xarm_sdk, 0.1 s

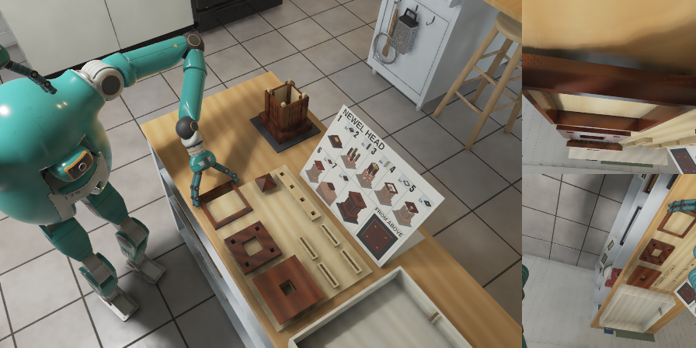R 209 -54 566, 26 0 -96, 0 100 0, 126, tips 0 -75 146, 12 74 147, -12 74 147. L 420 275 26, 59 -21 -78, 30 95 -4, 126, tips 0 83 141, 12 -82 142, -12 -81 143. Base. Camera 1005 -289 1194, -35 49 -80, 82 57 0
right.set_servo_cartesian([208.8, -53.9, 565.8, 179.8, 15.3, 179.9])
right.set_gripper_position(850)
right.move_thumb(0.0, -74.9, 145.6)
right.move_index(11.5, 73.6, 146.7)
right.move_middle(-11.5, 73.6, 146.7)
left.set_servo_cartesian([420.4, 275.2, 26.2, -177.4, 39.0, 164.4])
left.set_gripper_position(850)
left.move_thumb(0.0, 82.6, 140.8)
left.move_index(11.5, -81.7, 142.4)
left.move_middle(-11.5, -81.3, 142.7)
base.move(0.0, 0.0, 0.0)

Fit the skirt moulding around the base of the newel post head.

right.set_servo_cartesian([208.8, -53.9, 565.7, 179.8, 15.2, 179.9])
left.set_servo_cartesian([421.2, 275.8, 24.2, -177.4, 39.0, 164.9])
left.move_thumb(0.0, 83.2, 141.0)
left.move_index(11.5, -81.4, 142.1)
left.move_middle(-11.5, -81.4, 142.2)
base.move(0.2, -0.1, 0.0)
